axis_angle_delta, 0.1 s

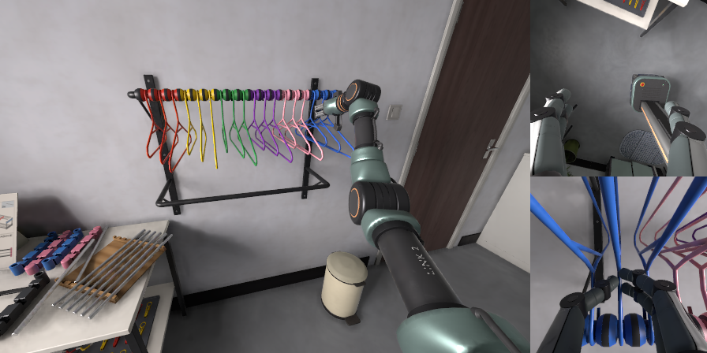R 720 -646 572, 91 -29 -29, 30 95 -2, 0, tips 0 -8 145, 12 8 146, -12 10 146. L 349 400 353, 0 0 -100, 0 -100 0, 126, tips 0 75 145, 12 -74 147, -12 -74 147. Base. Head -30 23. Camera 133 -46 642, 80 -46 -39, -50 -87 0

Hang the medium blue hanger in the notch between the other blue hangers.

right position: 0.0 0.0 0.0; gripper: 0.0; thumb: 0.0 0.3 -0.1; index: 0.0 -0.2 -0.1; middle: 0.0 -0.2 0.0
left position: 0.0 0.0 0.0
base: 0.0 0.0 0.0
